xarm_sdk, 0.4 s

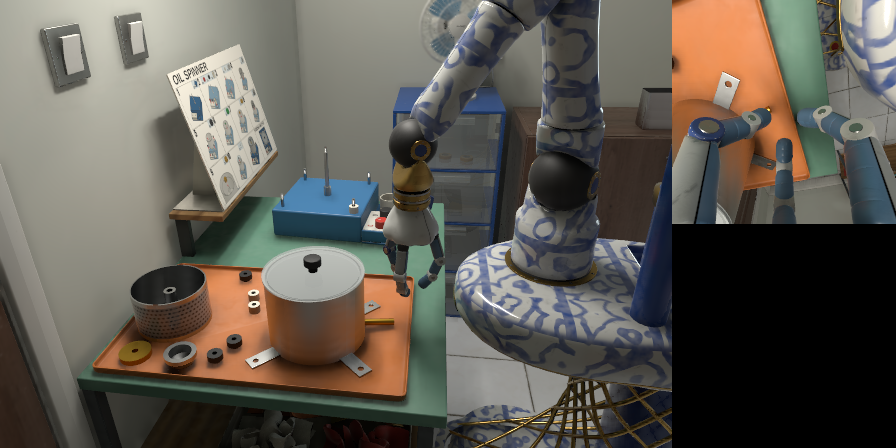R 313 112 93, 0 -1 -100, -71 71 -1, 30, tips 0 -23 146, 20 12 146, -20 12 147. Base. Camera 280 899 594, 18 -88 -44, -98 -18 -4
arm.set_servo_cartesian([312.5, 111.8, 93.3, -179.5, -0.5, -135.1])
arm.set_gripper_position(180)
arm.move_thumb(0.0, -22.8, 146.2)
arm.move_index(20.0, 11.9, 146.4)
arm.move_middle(-19.9, 11.9, 146.8)
base.move(0.0, 0.0, 0.0)

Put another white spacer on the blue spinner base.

arm.set_servo_cartesian([302.5, 189.4, 61.5, -179.9, 0.0, -98.6])
arm.set_gripper_position(184)
arm.move_index(20.1, 12.0, 147.2)
arm.move_middle(-20.5, 11.7, 146.8)
base.move(0.0, 0.1, 0.0)
